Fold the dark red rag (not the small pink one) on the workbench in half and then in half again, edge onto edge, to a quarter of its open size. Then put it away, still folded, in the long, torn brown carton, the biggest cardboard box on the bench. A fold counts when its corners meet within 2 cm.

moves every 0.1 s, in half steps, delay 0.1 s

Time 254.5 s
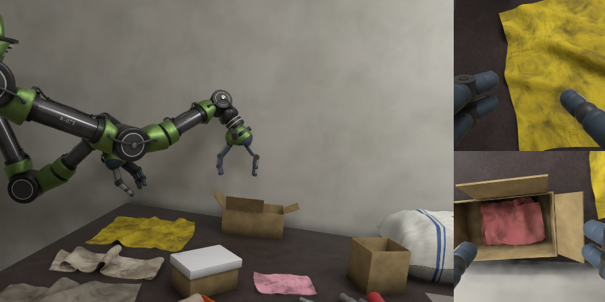C508 R511563560504598481401507511094t500444646i512555647m488555647e426541525 L427583557562579498476517405055t500536646i512465647m488465647e332593570

done
